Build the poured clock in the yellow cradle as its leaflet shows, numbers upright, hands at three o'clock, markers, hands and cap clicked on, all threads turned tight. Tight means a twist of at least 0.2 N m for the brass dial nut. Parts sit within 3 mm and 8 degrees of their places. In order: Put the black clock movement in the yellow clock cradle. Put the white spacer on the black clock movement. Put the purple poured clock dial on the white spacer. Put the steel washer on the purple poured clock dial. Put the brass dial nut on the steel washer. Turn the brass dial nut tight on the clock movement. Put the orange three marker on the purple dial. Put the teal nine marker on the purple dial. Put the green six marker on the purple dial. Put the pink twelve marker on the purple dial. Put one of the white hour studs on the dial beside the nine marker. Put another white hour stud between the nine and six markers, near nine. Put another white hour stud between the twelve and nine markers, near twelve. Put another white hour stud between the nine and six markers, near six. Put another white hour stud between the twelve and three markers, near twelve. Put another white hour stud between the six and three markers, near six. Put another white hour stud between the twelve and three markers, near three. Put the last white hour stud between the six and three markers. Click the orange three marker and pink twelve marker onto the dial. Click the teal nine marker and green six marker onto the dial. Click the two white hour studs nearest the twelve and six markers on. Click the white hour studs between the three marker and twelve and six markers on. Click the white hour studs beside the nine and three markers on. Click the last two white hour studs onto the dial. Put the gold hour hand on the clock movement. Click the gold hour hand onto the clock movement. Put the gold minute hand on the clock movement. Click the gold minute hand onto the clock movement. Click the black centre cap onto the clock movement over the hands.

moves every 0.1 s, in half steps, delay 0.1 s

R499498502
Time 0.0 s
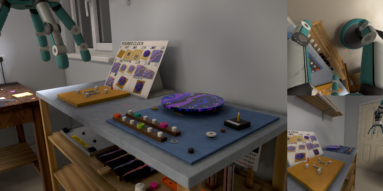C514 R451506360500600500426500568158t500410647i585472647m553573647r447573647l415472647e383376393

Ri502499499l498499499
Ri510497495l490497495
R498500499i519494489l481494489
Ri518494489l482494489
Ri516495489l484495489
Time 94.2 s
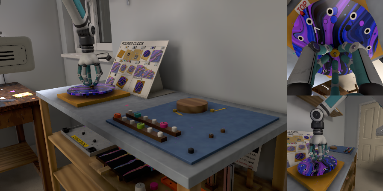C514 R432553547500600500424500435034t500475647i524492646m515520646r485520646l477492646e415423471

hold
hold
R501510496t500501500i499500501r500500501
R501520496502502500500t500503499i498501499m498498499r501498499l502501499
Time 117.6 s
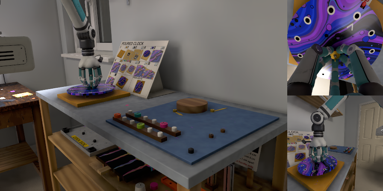C514 R432556547500600501513501401022t500481647i518493647m511516647r489515646l482493647e415425472

R500500498500428500500t500499500i501500500m501501500r499501500l499500500
R500500498500408500500t500498500i502499500m502502500r498502500l498501500
R499500496500400500500t500495500i504497500m503503500r497503500l495501500
R501500496500398500500i504497499m502503500r498504499
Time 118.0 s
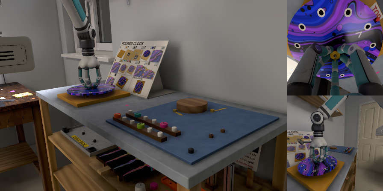C514 R432556547500600501557501418026t500479647i520494647m512517647r487516647l481491647e416425472

R500500498500398500500i504497500l495500500
R500500498500400500500t500498500i502499500
R499500496500400498500i500500501r500500501
R499500496500398498500l499500500
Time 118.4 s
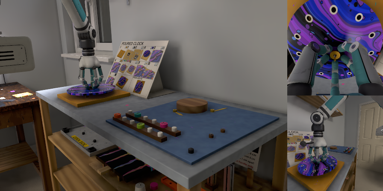C514 R432556547499600500598501481032t500475646i524491646m513520646r485520646l477492646e416425472

R498500498500398500500i499501500m501499500r500501500
R500500498500400500500t500505498i495502497m497494497r503496497l506502497
R500500498500400500500t500509497i490503495m493490495r506492495l511504495
R500500498500400500500t500509496i489504494m492489494r507490495l513504494
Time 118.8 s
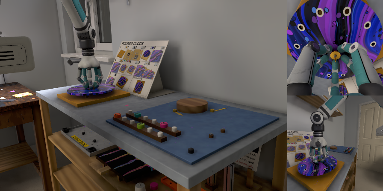C514 R432556547500600500584500555031t500476646i522493646m514518646r486519646l477492646e416425472

R499498496500400500500t500496502i504499503m503504503r498503503l496499503
R499496496500400500500i507498504m505505503r496506504l493498504
R499498496500400500500t500494503m506505503r496507504l492498504
R500498498500400500500t500497501r498503501l496499501
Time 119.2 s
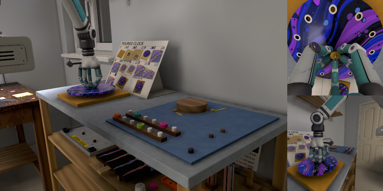C514 R432556547500600500521500598028t500477646i521494646m512518646r487518646l479493646e416425472

R500500498500400500500t500499500m503503501r499502501
R500502498500400500500i501499500
R499502496500400500500t500501500i501498500m502501500l501500500
R499502496500400500500r500501500
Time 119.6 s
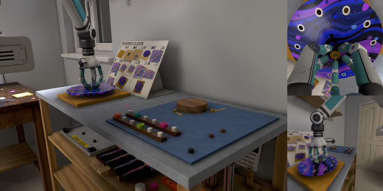C514 R432556547500600500447500585035t500475647i524493647m515521647r485520647l476492647e416426472

R499502496500400500500
R499500496502400500500i500499500m500499500
R499500496502402500500l500501500
R501500496500402498500
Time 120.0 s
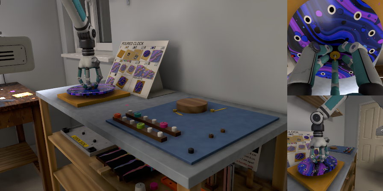C514 R432556547499600500403499524035t500476647i524492647m516521647r485520647l477492647e416425472

R500500498500400498500t500501500r500499500
R500500498500410500500t500504500i496501500m497497500r503496500l504501500
R501500496500426500500t500505500i495502500m496496500l505502500
R499500496502450500500t500505500i495502500m497496500r504496500l505502500
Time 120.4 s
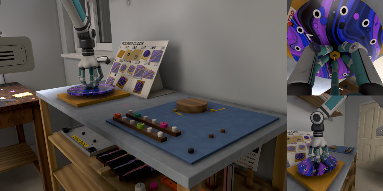C514 R432556547500600500412500453032t500477647i523492647m515520647r486519647l478493647e416426472

Rt500505500i495502500m497495500r504496500
R499500496500496500500t500501500i495502500m497495500r503495500l500501500
Rt500500499i499500499r500499499
Rt500504498i496501498m498497498r503496498l505502498
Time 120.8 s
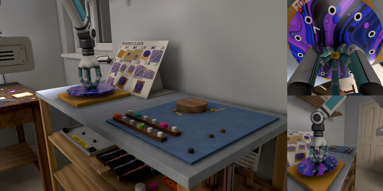C514 R432556547500600500425500434023t500481648i519494647m511516647r488516648l480493647e416425472

R500504498500506500500t500509496i491503495m495494495r507493495l511503495
R500504498500514500500t500513495i486505493m493490493r510489493l516505492
R498502498498530498500t500512494i485504492m491489492r509488492
R498502498498550498500l515503492
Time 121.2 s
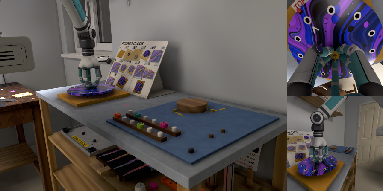C514 R432556547500600500422500437020t500482647i518495647m511514647r490515647l482495647e416425472

R499502496500572500500l515501492
R499502496502590500500
R499502496500600500500
R499502496500602500500
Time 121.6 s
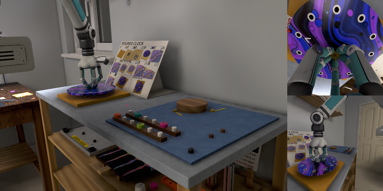C514 R432556547500600500401500483020t500482647i518495647m512514646r490515646l482495647e415425472

R501502496500602500500m490491493l515501493
R501502496500602500500
R499502496500604500500
R499502496500604500500
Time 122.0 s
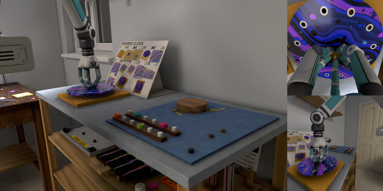C514 R432556547501600500417501556020t500482647i518495647m511514646r490515647l482495647e415426472

R499502496500602502500
R499502496500602500500m489491493l515500493
R499502496500602500500
R499502496502602500500
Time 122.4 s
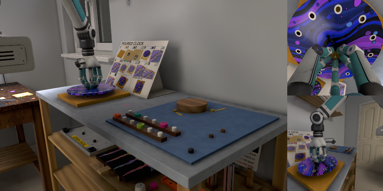C514 R432556547501600500480501598020t500482647i518495647m511514646r490515647l482495647e415426472

R501502496502604500500
R499502496500604500500
R499502496500602500500
R499502496500602500500l516500492
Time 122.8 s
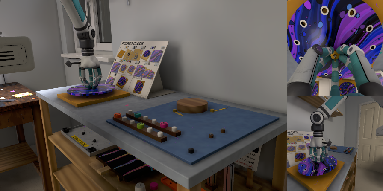C514 R432556547501600500554500584020t500482647i518495646m511515646r489515647l482494647e415426472

R499502496502602500500
R501502496502602500500
R501502496500604500500
R499502496500604500500
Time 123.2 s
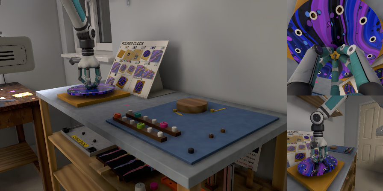C514 R432556547500600500597500523020t500482647i518495646m511515646r489515647l482494647e415426472

R499502496500602500500
R499502496500602500500i485502493
R499502496500604500500
R499502496500604498500
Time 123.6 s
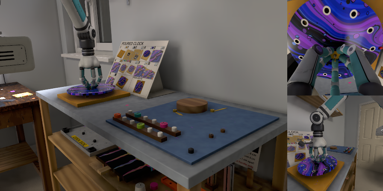C514 R432556547500600499586500449020t500482647i518495646m511515646r489515647l483493647e415426472

R499502496500602498500
R499502496500594500500t500506497i491501496m494494496r505493496l509501496
R499502496500572500500t500501499i498500499m499499499r501499499l502500499
R499502496500538500500t500499500i501500500m500501500r500501500l499500500
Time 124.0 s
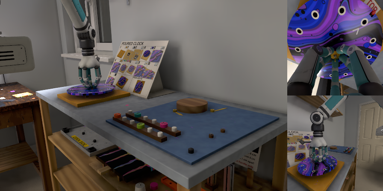C514 R432556547500600500528500404020t500482647i518494647m511515647r490515647l482493647e415426472

R499502496500488500500m500501500r499500500
R501502496500446500500t500499500i501500500r499500500l499499500
R499502496500418500500m500501500r499501500l499499500
R499502496500404500500t500496500i503497500m503503500r498504500l496499500
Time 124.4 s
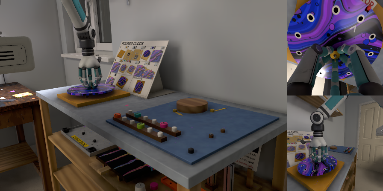C514 R432556547500600500533500405023t500480647i520495647m512516647r488515647l481492647e415425472

R499502496500398500500t500494500i505497500m504505500r498506500l495499500
R500502498500398500500i505497500r498506500l495500500
R500502498500398500500t500495500i505498500m503504500r498505500
R499502496500398500500i503498500l497501500
